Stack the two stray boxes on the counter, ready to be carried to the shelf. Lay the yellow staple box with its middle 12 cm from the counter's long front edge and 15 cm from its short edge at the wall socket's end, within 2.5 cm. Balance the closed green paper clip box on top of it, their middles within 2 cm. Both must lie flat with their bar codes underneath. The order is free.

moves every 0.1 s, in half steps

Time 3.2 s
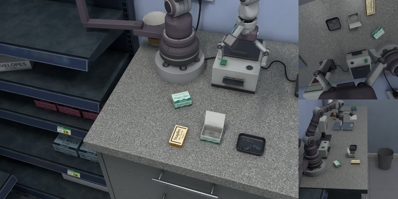C546 R547649415500600500406500533092e523603457

hold
R492508497
R478520493
R457538486
R435558479500500500468
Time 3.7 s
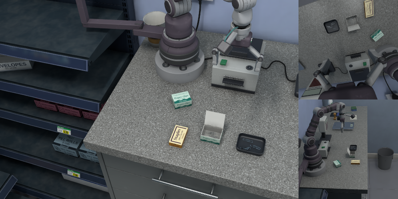C546 R542653413500600500406500533091e522603457

R416574474
R409582472
R404584471500502500500
R405584470
R407586471
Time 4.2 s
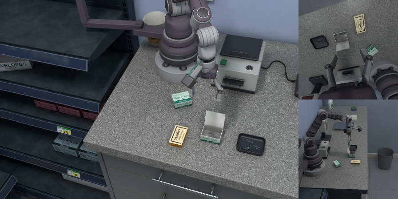C546 R522671407501600501406501534060e517605451

R409588472
R415592473
R427598477
R449592483
R470578490
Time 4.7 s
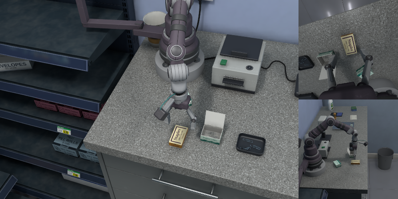C546 R507690402501600501406500534060e511615441

R486550496
R495526497
R498508499
hold
hold
R500502500
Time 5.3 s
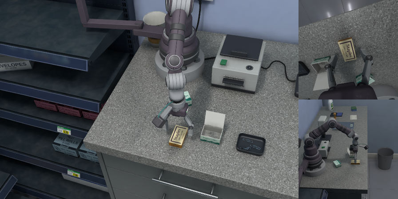C546 R505696401500600500406500534060e510619438

R500510500
R502522501
R502526501
R502526501
R502518501
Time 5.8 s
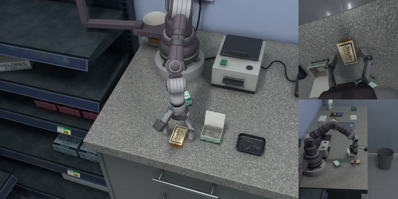C546 R505701402500600500406500534060e510622437

hold
hold
R500500500500502500474
hold
hold
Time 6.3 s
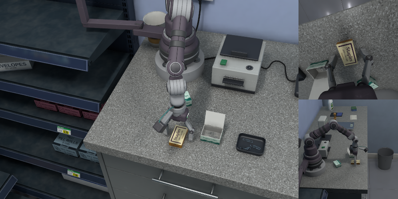C546 R505702402500600500406500535060e511622437

hold
hold
hold
hold
hold
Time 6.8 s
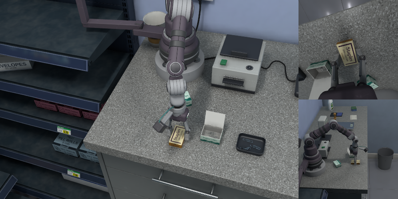C546 R505702402500600500406500535037e510622437

hold
hold
R500500500500500500496
hold
hold
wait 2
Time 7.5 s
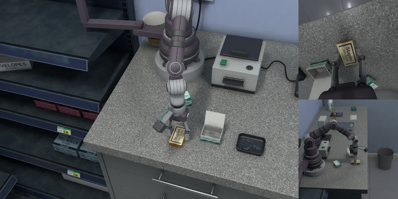C546 R505702402500600500406500535037e510622437

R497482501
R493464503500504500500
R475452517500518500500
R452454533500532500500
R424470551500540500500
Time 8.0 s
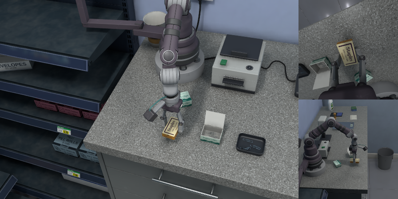C546 R500694405500600500411501546037e509617440

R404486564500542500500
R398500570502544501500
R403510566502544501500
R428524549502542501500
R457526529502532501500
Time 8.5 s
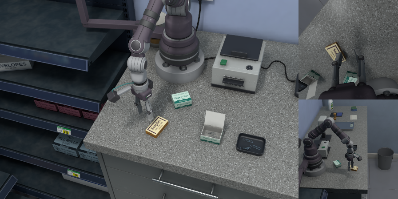C546 R480695418501600500430501572033e499613444

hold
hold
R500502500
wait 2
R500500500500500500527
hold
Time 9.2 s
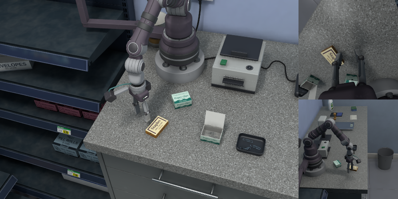C546 R479697419500600500434500575034e498614444

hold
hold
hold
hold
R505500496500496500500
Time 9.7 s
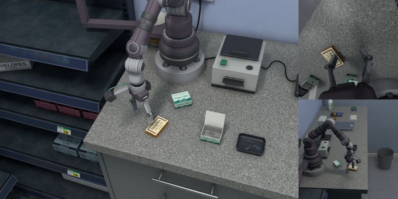C546 R479697419500600500434500575060e498614444

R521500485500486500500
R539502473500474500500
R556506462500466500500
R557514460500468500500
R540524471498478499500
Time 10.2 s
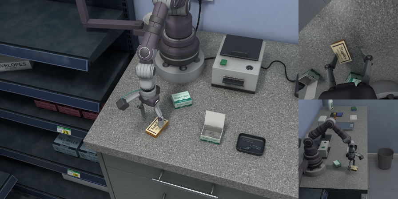C546 R487698413500600501422500562060e502615442

R519528486498488499500
R505520496
hold
hold
R500500500500500500473
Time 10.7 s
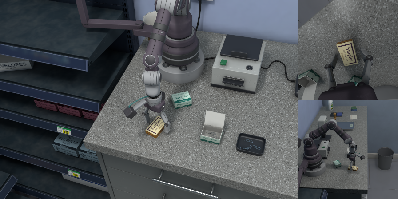C546 R490702412500600500418500558060e503618440

hold
R500502500
hold
hold
hold
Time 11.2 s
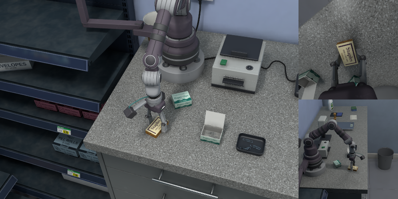C546 R490702412500600500418500558038e503618440

hold
hold
hold
hold
R497488501500504500500
R496476502499508502500
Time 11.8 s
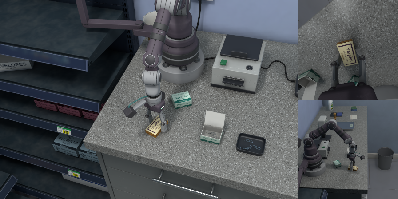C546 R490701412500600500419500559037e503618440

R487476508500520500500
R479484515500530500500
R473492520500538500500
R469496523500542500500
R469500523500542500500
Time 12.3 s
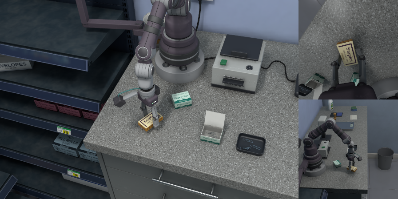C546 R485698415500600500436500577037e500615442

R469500523502542501500
R470500521502540501500
R474500519500536500500
R481500514500524500500
R491500506
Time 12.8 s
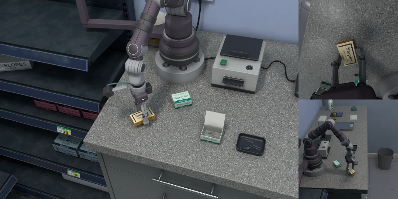C546 R479698419500600500457500590037e497614444

hold
hold
hold
R500508500
R500514500
R500518500
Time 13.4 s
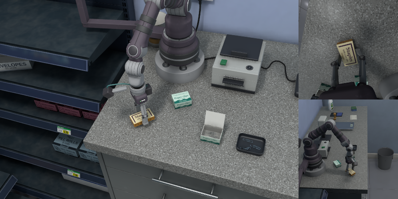C546 R479700419500600500458500591037e496615444

R500518500
R500514500
R500508500500500500523
hold
hold
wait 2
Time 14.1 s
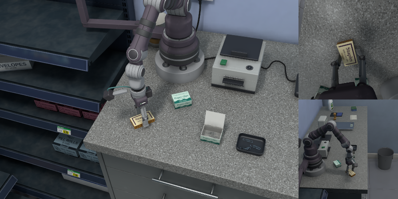C546 R479702419500600500458500591037e496617443

hold
hold
hold
hold
hold
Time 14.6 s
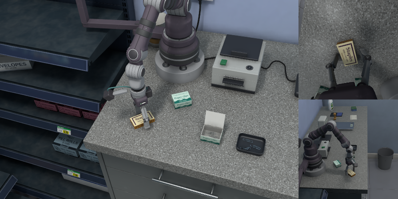C546 R479702419500600500458500591056e496617443

hold
hold
R500484500
R502468501
R510448507500504500500
R523440512500506500505
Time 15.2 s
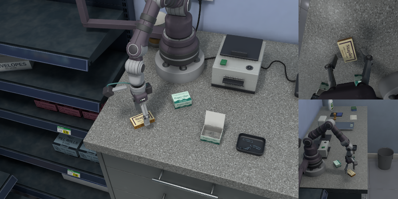C546 R479697420500600500459500591060e497613445

R549452527500510500500
R574472541500514500500
R593490551500516500500
R601496554500516500500
R602502556501514498500
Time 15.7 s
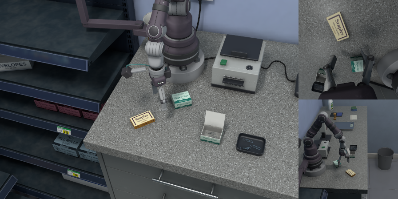C546 R495690428499600500468500595065e505604453

R595506552501514498500
R573516542501514498500
R547524526500512500500
R525520514
R508510505501504498500
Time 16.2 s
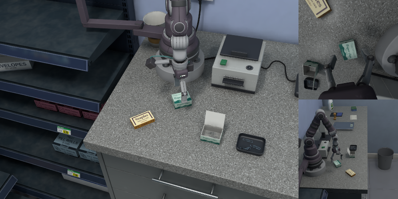C546 R509694436499600500477500597065e510602455

R502502501
hold
R500500500500500500500
R500502500
R500514500
R500528500
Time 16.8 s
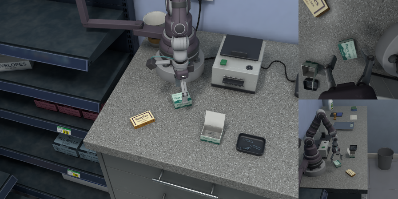C546 R509695436500600500478500597065e510603454

R500536500
R500534500
R500522500
hold
hold
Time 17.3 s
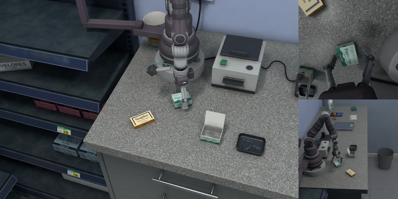C546 R509701436500600500478500597065e510607448

R500500500500500500473
hold
hold
hold
hold
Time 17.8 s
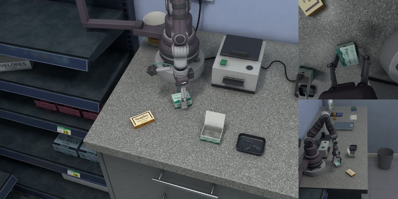C546 R509701436500600500478500597047e510607448

hold
hold
hold
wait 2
R500484500
R498468499
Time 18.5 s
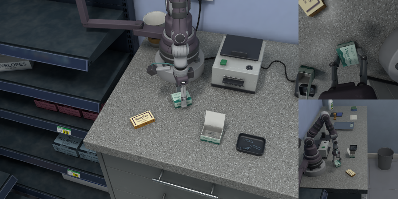C546 R509699436500600500478500597042e510607449

R488450492500496500500
R474444485500490500500
R447454471500488500500
R425474458500486500500
R405490448500486500500
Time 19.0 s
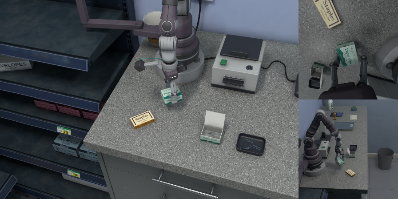C546 R500690431501600500470500595042e507602456

R397498445499486502500
R397502445499486502500
R407508449499486502500
R430518462499486502500
R456526476499488502500
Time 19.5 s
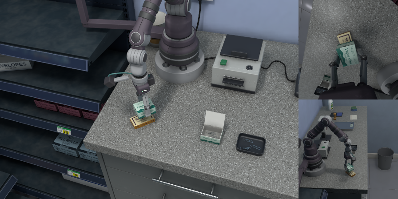C546 R480692420500600500460500592042e499609448

R479522489
R493512496
hold
hold
hold
R500506500
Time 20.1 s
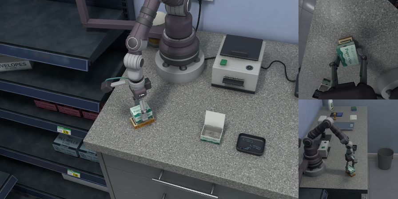C546 R479694419500600500459500591042e497612446

R500512500
R500516500
R500514500
R500510500
R500506500500500500522
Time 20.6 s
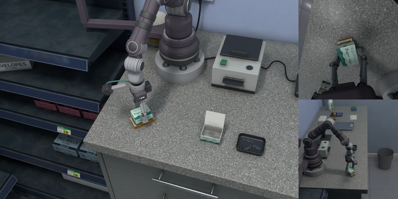C546 R479697419500600500459500591042e497613445

hold
hold
hold
hold
hold
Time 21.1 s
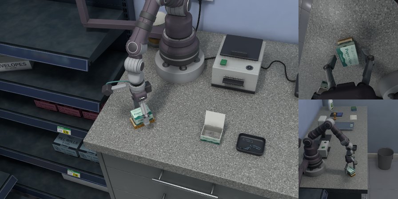C546 R479697419500600500459500591065e496613445

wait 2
R500480500
R500458500500500500528
R500424500
R500402500
R500404500
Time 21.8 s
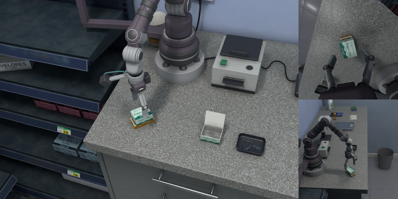C546 R479686419500600500459500591068e499608450

R502424501
R500456500
hold
hold
hold
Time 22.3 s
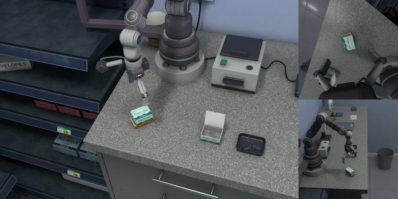C546 R479676419500600500459500591092e500604454

hold
hold
hold
hold
hold
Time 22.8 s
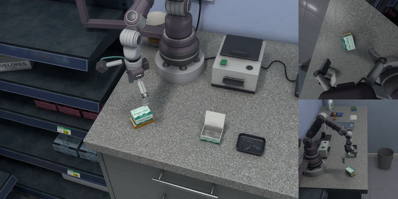C546 R479676419500600500459500591092e500604454

hold
hold
hold
hold
hold
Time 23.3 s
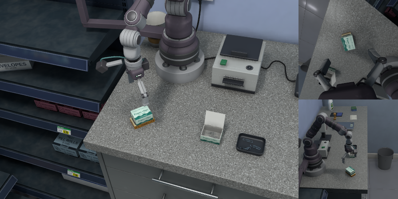C546 R479676419500600500459500591092e500604454

done
